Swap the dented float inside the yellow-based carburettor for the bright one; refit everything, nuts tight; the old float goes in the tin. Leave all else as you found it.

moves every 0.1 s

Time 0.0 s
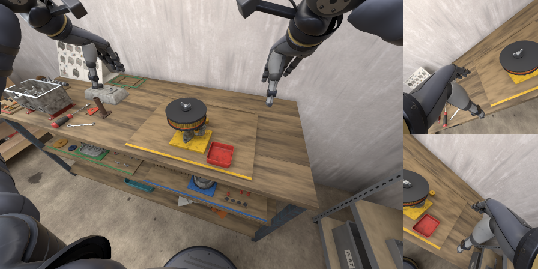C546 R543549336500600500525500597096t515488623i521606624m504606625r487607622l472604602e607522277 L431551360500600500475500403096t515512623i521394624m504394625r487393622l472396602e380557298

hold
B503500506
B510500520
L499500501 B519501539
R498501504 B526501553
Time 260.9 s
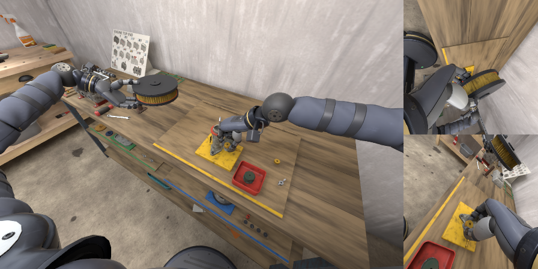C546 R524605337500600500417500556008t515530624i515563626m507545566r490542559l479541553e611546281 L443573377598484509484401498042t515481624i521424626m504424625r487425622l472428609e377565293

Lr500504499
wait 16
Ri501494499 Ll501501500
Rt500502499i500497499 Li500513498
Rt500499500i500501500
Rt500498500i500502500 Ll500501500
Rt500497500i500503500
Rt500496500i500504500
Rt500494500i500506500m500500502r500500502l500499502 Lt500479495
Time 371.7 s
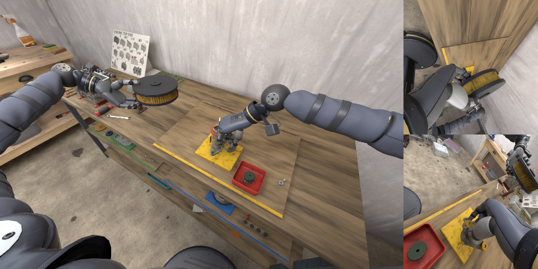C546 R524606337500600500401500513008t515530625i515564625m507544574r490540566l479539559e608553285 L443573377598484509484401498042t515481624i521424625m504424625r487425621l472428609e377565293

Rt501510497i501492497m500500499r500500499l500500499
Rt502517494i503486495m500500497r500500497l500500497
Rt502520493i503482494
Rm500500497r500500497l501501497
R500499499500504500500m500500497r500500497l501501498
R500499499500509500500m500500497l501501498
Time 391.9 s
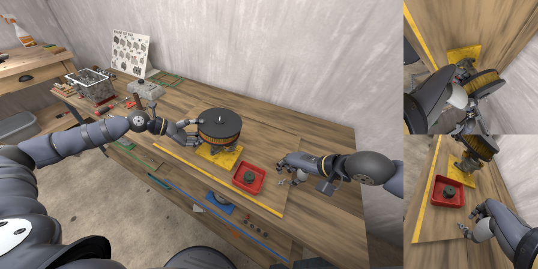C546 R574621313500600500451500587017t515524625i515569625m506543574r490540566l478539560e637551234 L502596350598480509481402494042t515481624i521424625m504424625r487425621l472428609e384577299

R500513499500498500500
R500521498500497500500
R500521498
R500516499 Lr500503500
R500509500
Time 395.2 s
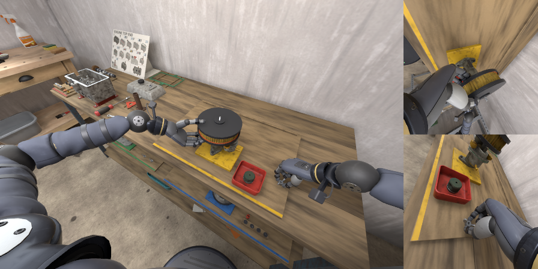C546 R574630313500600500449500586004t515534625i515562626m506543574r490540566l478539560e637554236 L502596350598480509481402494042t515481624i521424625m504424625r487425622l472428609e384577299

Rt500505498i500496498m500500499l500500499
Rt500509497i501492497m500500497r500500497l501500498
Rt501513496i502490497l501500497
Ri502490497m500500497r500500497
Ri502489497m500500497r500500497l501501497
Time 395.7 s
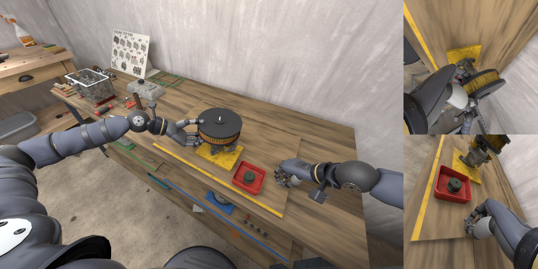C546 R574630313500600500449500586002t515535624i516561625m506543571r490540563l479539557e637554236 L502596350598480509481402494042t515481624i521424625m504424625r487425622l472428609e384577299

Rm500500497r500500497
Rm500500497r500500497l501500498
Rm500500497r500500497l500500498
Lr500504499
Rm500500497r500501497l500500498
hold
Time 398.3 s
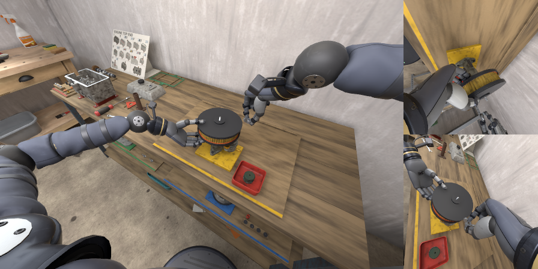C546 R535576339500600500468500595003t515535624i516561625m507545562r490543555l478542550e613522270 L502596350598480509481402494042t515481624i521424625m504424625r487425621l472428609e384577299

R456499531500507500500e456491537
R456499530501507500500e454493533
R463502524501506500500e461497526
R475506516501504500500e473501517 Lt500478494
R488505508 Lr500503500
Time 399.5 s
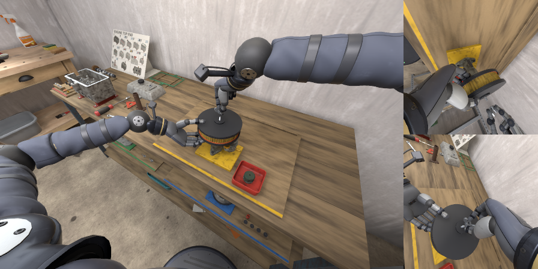C546 R517577353500600500479500598003t515535624i516561625m507545562r490543555l478542550e591519286 L502596350598480509481402494042t515481624i521424625m504424625r487425622l472428609e384577299

Rt502510496i501489496
hold
hold
hold
hold
hold
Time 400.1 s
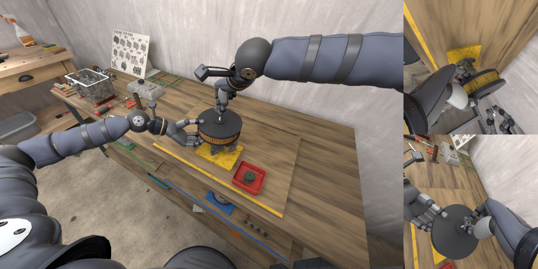C546 R517577353500600500479500598003t517535624i516560625m507545562r490543555l478542550e591519286 L502596350598480509481402494042t515481624i521424625m504424625r487425622l472428609e384577299

Rt499510497
hold
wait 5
Lt499478495
hold
hold
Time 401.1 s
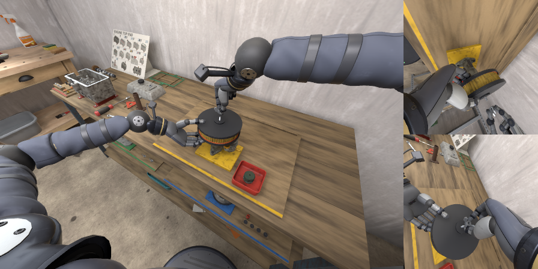C546 R517577353500600500479500598003t517535624i516560625m507545562r490543555l478542550e591519286 L502596350598480509481402494042t515481624i521424625m504424625r487425622l472428609e384577299

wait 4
R500501499t498510497
R500503498
R501505498
R501505498
R500505498
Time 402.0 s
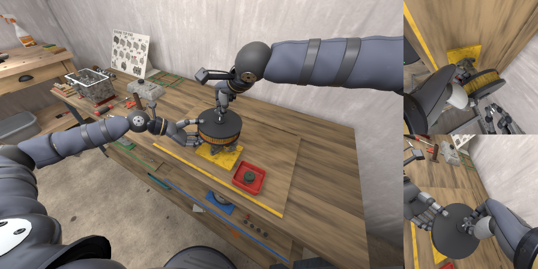C546 R517579352500600500479500598003t515535624i516560625m507545562r490543555l478542550e592520287 L502596350598480509481402494042t515481624i521424625m504424625r487425622l472428609e384577299

R500505498
R500505499
R500505500 Lr500504499
R500505500
R500505499
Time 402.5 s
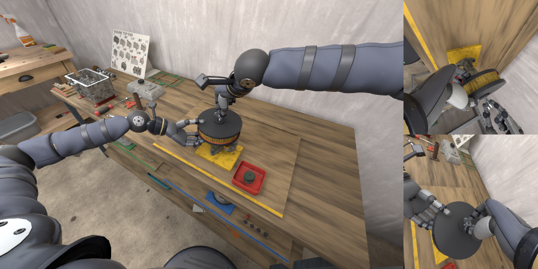C546 R517582352500600500479500598003t515535624i516560625m507545562r490543555l478542550e592521287 L502596350598480509481402494042t515481624i521424625m504424625r487425621l472428609e384577299

R500504499
R500506499 Lr500503500
R500504499t501510497
hold
Lr501504499
hold
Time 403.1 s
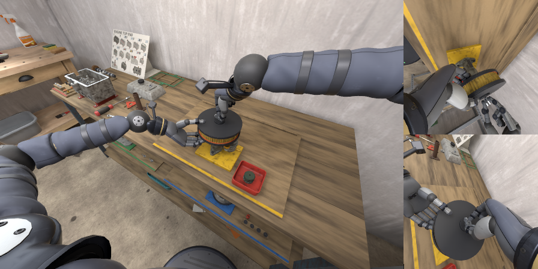C546 R517584352500600500479500598003t514536624i515561625m507545563r490543555l478542550e592522287 L502596350598480509481402494042t515481624i521424625m504424625r487425622l472428609e384577299

hold
Lr500503499
hold
hold
hold
Lt500478495
Lr500503500
Rt502509498
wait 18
Rt503509497
hold
hold
Rt502507498i502491497
Rt500502499i500497499
Rt500499500i500501500
Rt500498500i500502500
Rt500497500i500503500
Rt500496500i500504500
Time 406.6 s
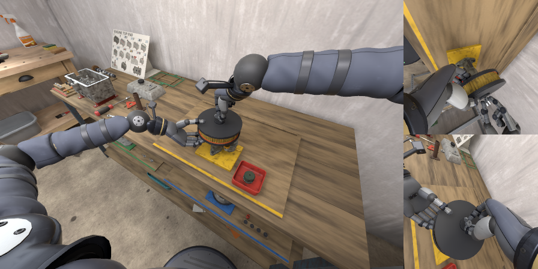C546 R517584352500600500479500598006t515533624i515564625m507545563r490543555l478542550e592522288 L502596350598480509481402494042t515481624i521424625m504424625r487425622l472428609e384577299

Rt500486500i499512500m500499505r500498504l500499504
Rt500479500i499519500m500498507l500499503
Rt500474500i500524500m500498507r500498507l501498505
Rt500473500i500526500m500500506r500500504l501499502
Rt500479499i500519499m499500505r500500504l501498503
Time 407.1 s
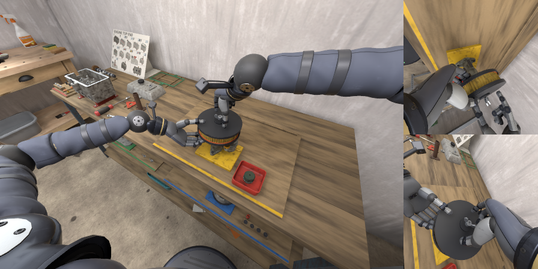C546 R517584352500600500479500598056t515500625i515598626m507543572r490541562l478540556e592522288 L502596350598480509481402494042t515481624i521424625m504424625r487425622l472428609e384577299

Rt500487499i500509499r500500502l501499503
Rr500500502
Rr500500502
R500500499500501500500l500500501
R500500499500507500500r500499501
R500500499500513500500
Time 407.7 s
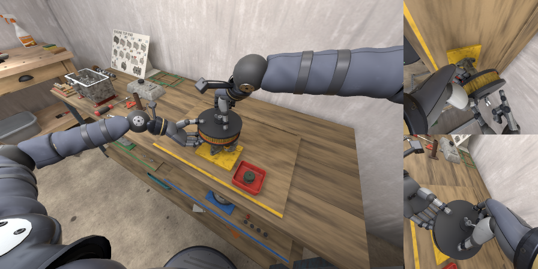C546 R517584352500600500483500598067t515491624i515602625m506543574r490541566l479538559e591522288 L502596350598480509481402494042t515481624i521424625m504424625r487425622l472428609e384577299

R499500499500518500500l500501501e484489503
R498500498500520499500 Li499513498
R497499493500519499500
R495500489500518500500
R495500488500517500500
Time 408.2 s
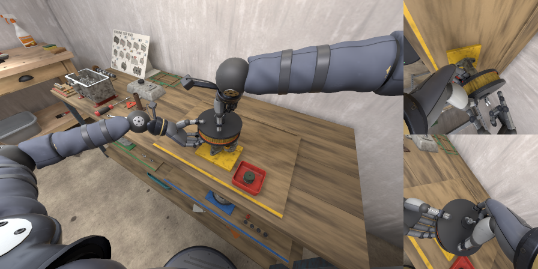C546 R516585350500600500513500599067t515491624i515602625m506543574r490540566l479539560e583517289 L502596350598480509481402494042t515481624i520424625m504424625r487425622l472428609e385577299

R494500488500516500500
R494500489500514500500
R495500490500511500500 Lt499478495
R498500494500507500500
Re495496499
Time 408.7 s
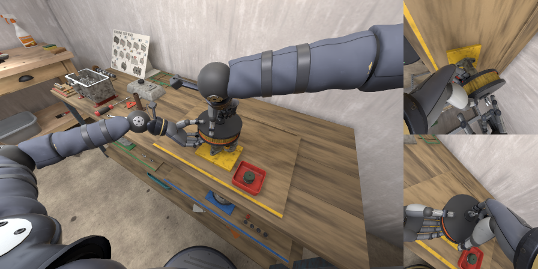C546 R513585344500600500538500592067t515491624i515602625m506543574r490540566l479539560e576515290 L502596350598480509481402494042t515481624i520424625m504424625r487425622l472428609e385577299

hold
hold
hold
hold
hold
hold
hold
hold
hold
Li500513498
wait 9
R501499497 Lr500504499
R503499494 Ll500501500
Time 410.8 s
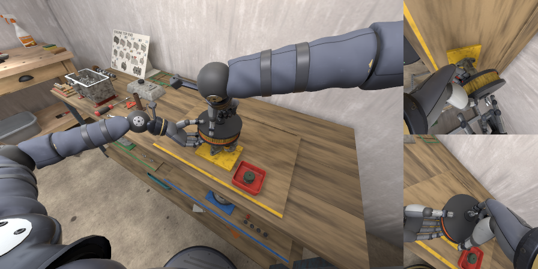C546 R514585344500600500539500592067t515491624i515602625m506543574r490540566l479539560e576514290 L502596350598480509481402494042t515481624i520424625m504424625r487425622l472428609e384577299

R506499490
R507500487
R503500485
R498500483
R492500485i498495501
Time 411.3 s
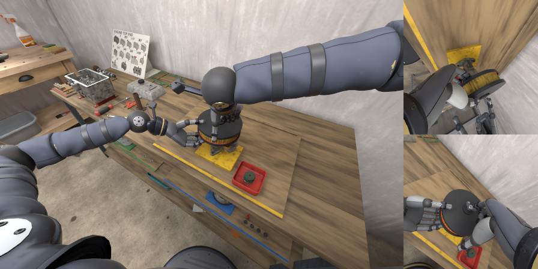C546 R515585338500600501538500592070t515491624i517609623m506543574r490540566l479539560e579513288 L502596350598480509481402494042t515481624i520424625m504424625r487426621l471428609e385577298

R487500488i497491503
R484500486i499488504
R481500486i501486505
R478500498i503488504
R479500514i502497501e479503506
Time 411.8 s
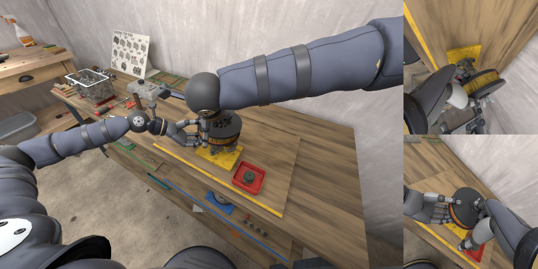C546 R507585334500600501539500592064t515491624i514597626m506543574r490540566l479539560e572512290 L502596350598480509481402494042t515481624i520424625m504424625r487426621l471428609e385577299

R490500524i501503499e486504505
R503500526i500505499
R515500518500500500500i500504499 Lr501503500
R521500508 Lm501508499
R521499501i500501500 Li501512498
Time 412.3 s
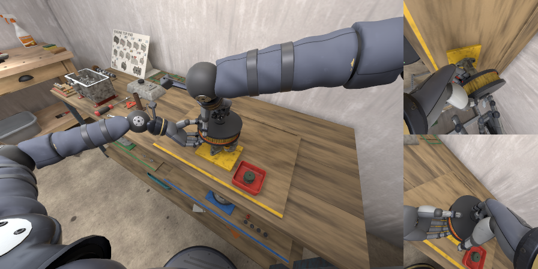C546 R509585344500600500539500592066t515491624i515601625m506543574r490540566l479539560e572515291 L502596350598480509481402494042t515481624i520424625m504424625r487425622l471428609e384577298

R518499496 Lr500504499
R514499491 Lm500508498
R511500487
R505500483
R499500482i497499500 Lr500503499
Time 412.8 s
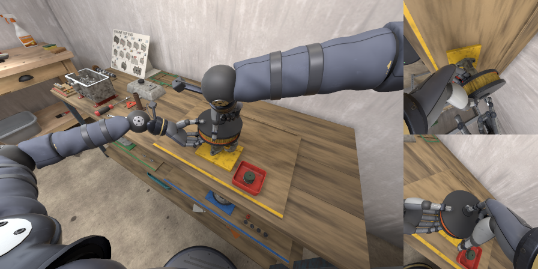C546 R515585340500600500538500593068t515491624i518605624m506543574r490540566l479539560e579513288 L502596350598480509481402495042t515481624i521424625m504424625r487426621l472428609e385577298

R492500485i496497501e492494499
R487500487i496493502
R484500485i497490503 L500498499501500500500
R481499485i500487505
R478500497i503487505
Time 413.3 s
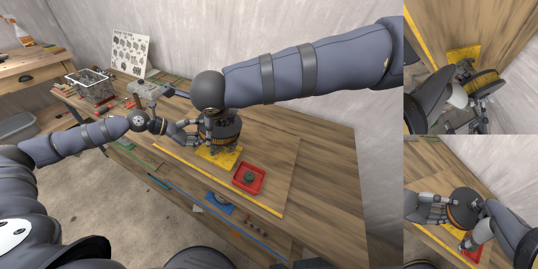C546 R509585334500600500539500592067t515491624i511602624m506543574r490540566l479539560e574512289 L502596350598481509481402494042t515481624i521424625m504424625r487425621l472428609e384577299

R479500513i503494502 L500499499i499512498
R489501523i502502500
R502500526i501505499
R515499519i501505499e508503500
R521499509e516499496
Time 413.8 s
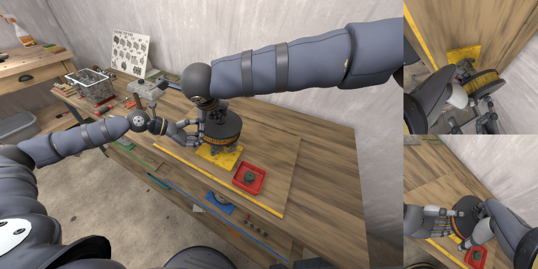C546 R507585343500600500539500592066t515491624i515601625m506543574r490540566l479539560e570515291 L502596350598481509481402494042t515481624i520424625m504424625r487425621l471428609e385577299

R521499501e518497494
R518500496
R514500491
R511500486
R505500483i497500500
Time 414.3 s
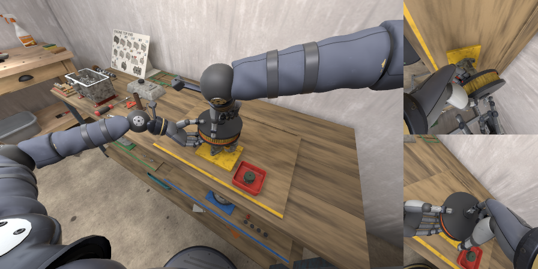C546 R515585342500600500538500593067t515491624i517603625m506543574r490540566l479539560e578513288 L502596350598481509481402494042t515481624i520424625m504424625r487425621l471428609e385577299

R499500482
R492500485i496496501
R487500487i496493502 Lr501502500
R484500485i498491503
R483500484i501489504
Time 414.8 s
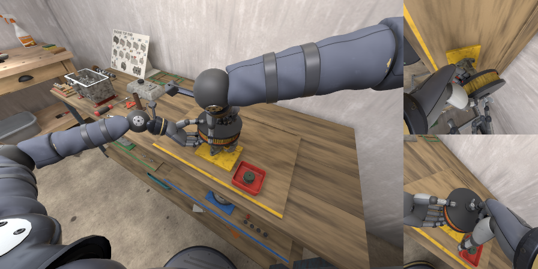C546 R511584335500600500539500592068t515491624i511606623m506543574r490540566l479539560e575512288 L502596350598481509481402494042t515481624i520424625m504424625r488425621l471428609e384577298

R488501489i503491503 Lr500503500
Ri502497501
Ri501502499
Ri501504499
R500499499i501504499
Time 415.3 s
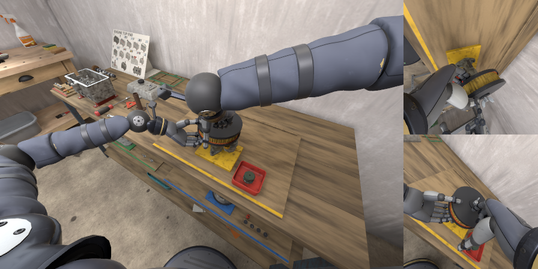C546 R509585333500600500539500592065t515491624i514599625m506543574r490540566l479539560e573512289 L502596350598481509481402494042t515481624i520424625m504424625r487425622l471428609e384577299

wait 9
Li501513498
hold
hold
hold
hold
hold
Lt500478495
R498500501
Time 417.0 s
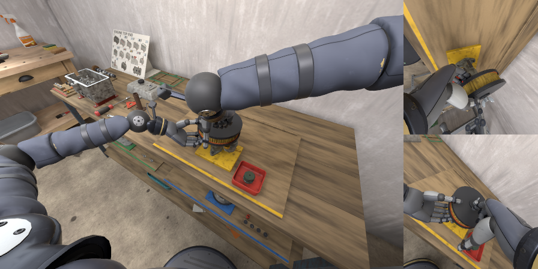C546 R509585333500600500539500592067t515491624i515602625m506543574r490540566l479539560e574512289 L502596350598481509481402494042t515481624i521424625m504424625r487425622l472428609e385577299

R490500508
R484500516e482503506
R491500524e487504505
R503499526
R515499518
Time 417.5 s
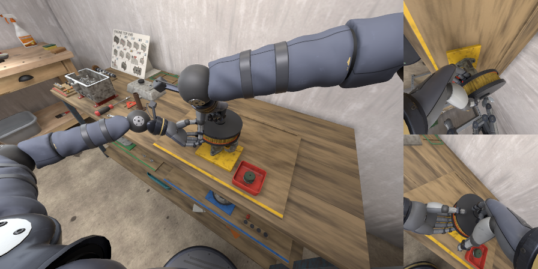C546 R506585342500600500539500592067t515491624i515602625m506543574r490540566l479539560e569514291 L502596350598481509481402494042t515481624i521424625m504424625r487425622l472428609e385577299

R522500508
R522500500
R518499495 Li499513498
R513499490
R510500486i498500500
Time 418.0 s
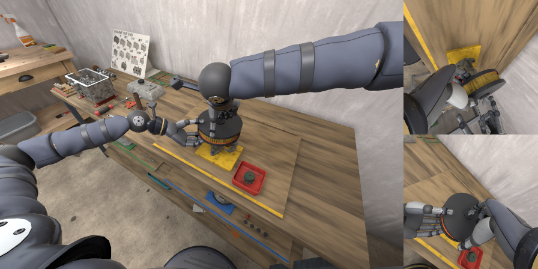C546 R514585343500600500538500592067t515491624i517602625m506543574r490540566l479539560e578514289 L502596350598481509481402494042t515481624i521424626m504424625r487425622l472428609e385577299

R505500483
R498500483i496497500
R492500486i496494501e491494499
R486500488i496492502
R483499486i498490503 L500499499500500499500r500503499
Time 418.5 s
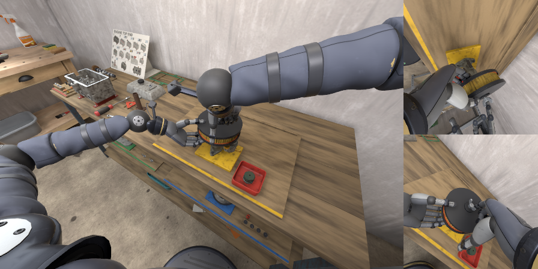C546 R513585336500600500539500592070t515491624i512609622m506543574r490540566l479539560e576512288 L502596350598481509481402494042t515481624i521424626m504424625r487425622l472428609e384577298

R481499487i501489504
R479500499i503490503
R481500514i503497501
R491501524i502503500
R504500525i501505499
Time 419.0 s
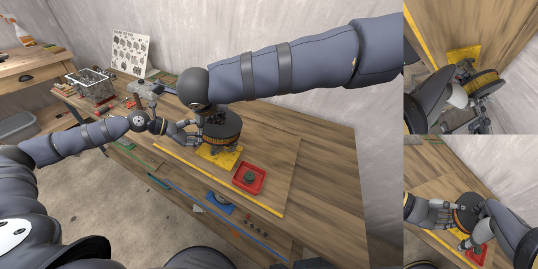C546 R505585339500600500539500592065t515491624i514598626m506543574r490540566l479539560e569513291 L502596350598480509481402494042t515481624i521424626m504424625r487425621l472428609e385577299

R515500518
R521499508i500502500e516499496
R521499500e517496494
R518499495e516496494
R513500490
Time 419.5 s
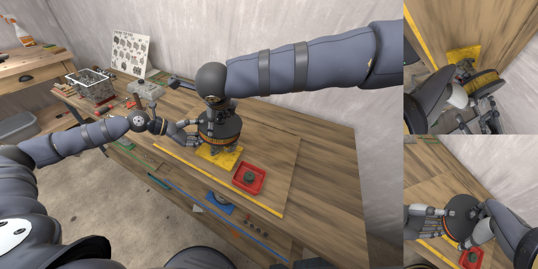C546 R513585343500600500538500592066t515491624i516601625m506543574r490540566l479539560e576514290 L502596350598481509481402494042t515481624i521424626m504424625r487425621l472428609e385577299

R510500486
R505500483
R498500483i497499500
R491500485
R486500487i497494501
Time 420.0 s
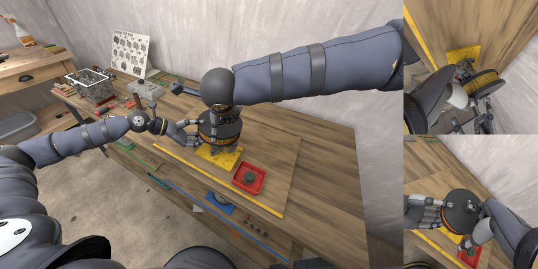C546 R515585338500600501538499592069t515491624i516607623m506543574r490540566l479539560e578512288 L502596350598481509481402494042t515481624i521424626m504424625r487425621l472428609e384577298

R483500486i498492502 Lr500502500
R482501487i501490503
R479501499i502496501
R480500514i502503499e480503506 Lr500503500
R491500524i501506498e488505505
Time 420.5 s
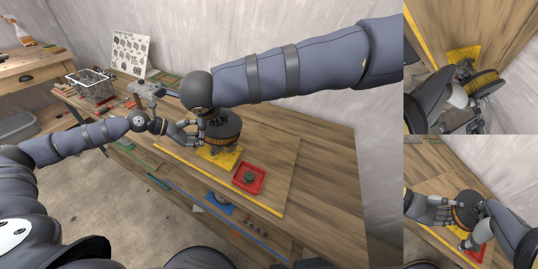C546 R506585335500600500539500592063t515491624i514595627m506543574r490540566l479539560e569513291 L502596350598481509481402494042t515481624i521424626m504424625r487425622l472428609e385577299

R504500526e499505503
R516500518i500506498 Lt499478495
R521499508
R521499500
R518500495
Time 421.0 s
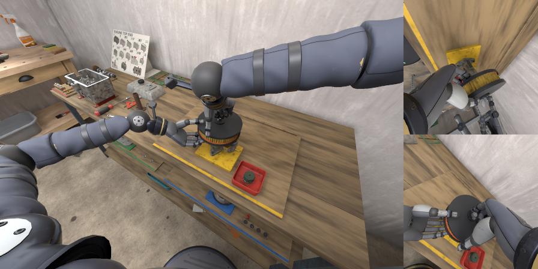C546 R511585344500600500539500592064t515491624i515597626m506543574r490540566l479539560e574514290 L502596350598481509481402494042t515481624i521424626m504424625r487425622l472428609e384577299

R514500490i500505498
R511500486i497505498
R505500483i496504498
R498500482
R491500485
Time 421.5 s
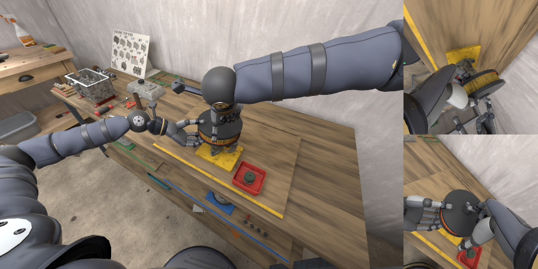C546 R515585339500600501538500593068t515491624i517605624m506543574r490540566l479539560e579513288 L502596350598481509481402494042t515481624i521424626m504424625r487425622l472428609e385577298

R486500487
R484501485i498495501
R484501484i501494502e487495500
R489500490i502497501
Ri502502500 Lr501503499
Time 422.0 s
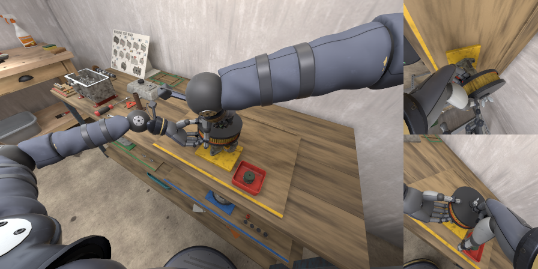C546 R509585333500600500539500592065t515491624i513598626m506543574r490540566l479539560e573511289 L502596350598481509481402494042t515481624i520424626m504424625r487425622l472428609e385577299

R500500500
Ri501504499
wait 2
Ri500501500
hold
Lr500502500
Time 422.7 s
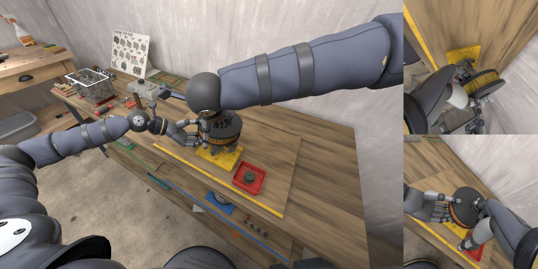C546 R509585332500600500539500592066t515491624i515602625m506543574r490540566l479539560e573511289 L502596350598481509481402494042t515481624i521424626m504424625r488425621l472428609e385577299

hold
hold
Lr500503500
hold
hold
Li501513498
Lr500503499
Lm500508498
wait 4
R491500507
R483500516 Ll501500500
R489500523
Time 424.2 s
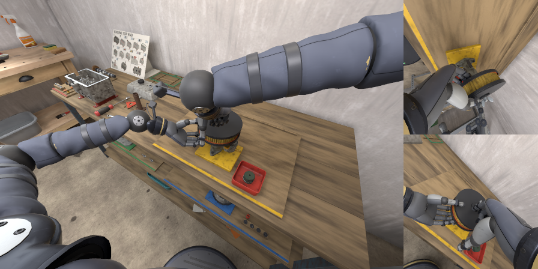C546 R506585335500600500539500592067t515491624i515602625m506543574r490540566l479539560e569512290 L502596350598481509481402494042t515481624i521424626m504424625r487425621l472428609e384577299

R502500526 Ll500501500
R515500519 Li499513498
R521500509
R521499501e518496494
R518499496 Lr500502500
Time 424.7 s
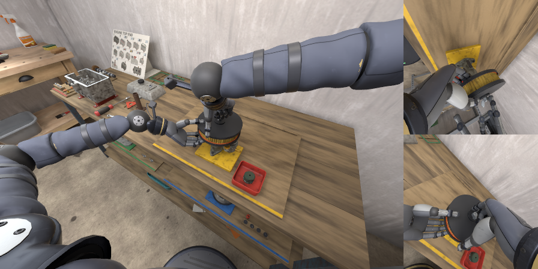C546 R512585344500600500539500592067t515491624i515602625m506543574r490540566l479539560e574514290 L502596350598481509481402494042t515481624i521424626m504424625r487425621l472428610e384577299

R514499490
R511500486
R505500484 Lr500503500
R499500483i497498500
R492500485
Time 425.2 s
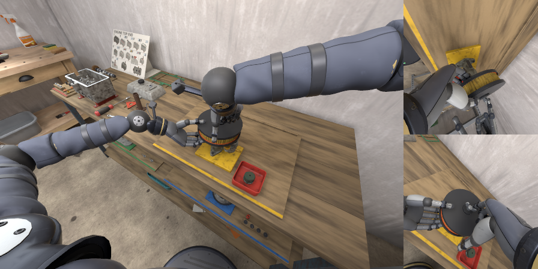C546 R515585338500600500538500593070t515491624i517608623m506543574r490540566l479539560e579513288 L502596350598481509481402494042t515481624i520424626m504424625r487425622l472428610e385577298

R486499488i496493502
R484499487i498490503
R482500486i500488504 Lm501508498
R479501496i502486505e481499504
R479500512i503492503e479502506 Lr501503499
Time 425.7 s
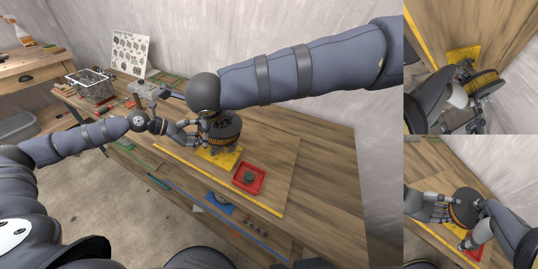C546 R507585334500600500539500592065t515491624i513599625m506543574r490540566l479539560e572512290 L502596350598481509481402494042t515481624i520424626m504424625r487425622l472428610e384577299

R489500523i502501500
R502501526i501504499
R515500519i501505499
R521499509 Lr500502500
R521499501
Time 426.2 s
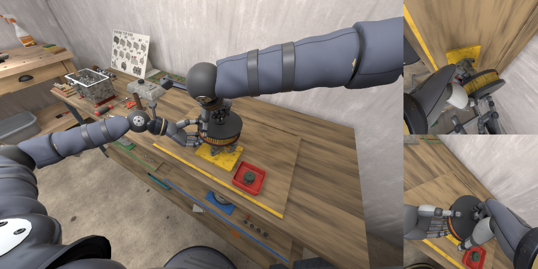C546 R508585343500600500539500592066t515491624i515600625m506543574r490540566l479539560e572514291 L502596350598481509481402494042t515481624i521424626m504424625r487425621l472428610e385577299

R518500496
R514500491 Lr500503500
R511500487e510493493
R505500484i497500500
R499500482
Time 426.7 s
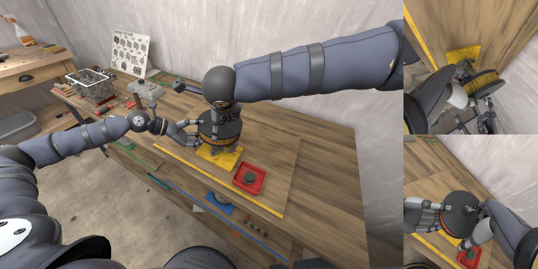C546 R516585340500600500538500593068t515491624i518604625m506543574r490540566l479539560e579513288 L502596350598480509481402494042t515481624i521424626m504424625r487425622l472428610e385577298

R492500485i496496501 Lr500503499
R487500488i496494502
R484500486i497492502 Ll499501500
R483500484i500490503
R488501488i502489504 Ll499500500
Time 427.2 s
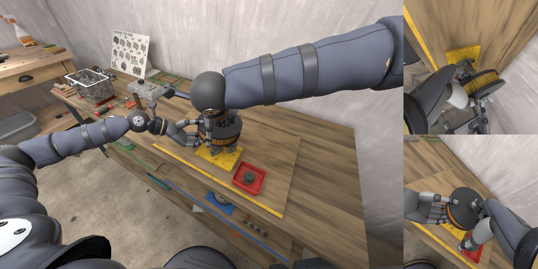C546 R511585334500600500539500592068t515491624i511605623m506543574r490540566l479539560e574511289 L502596350598481509481402494042t515481624i521424626m504424625r487425621l471428610e384577299

Ri503495502 Ll500499500
Ri502501500 Lr500502500l501500500
Ri501504499
Ri501504499 Ll501502500
hold
